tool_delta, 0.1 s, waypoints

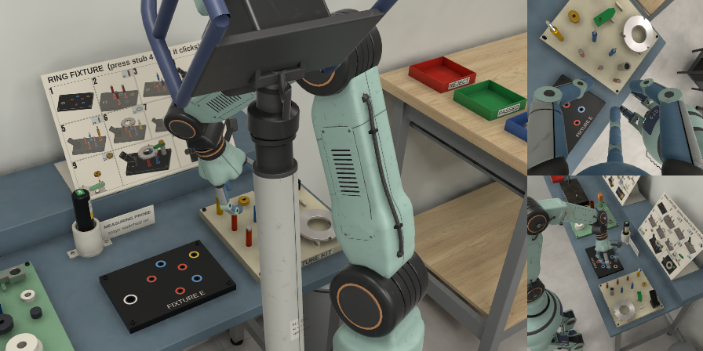R -32 797 1084, 36 90 27, 67 -5 -74, 56, tips 0 -43 147, 28 16 147, -28 16 147. Base. Camera 978, 1 57 82, 100 -2 0

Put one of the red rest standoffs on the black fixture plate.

R490522545491472526479t500516500i492496500m508496500 B500500500
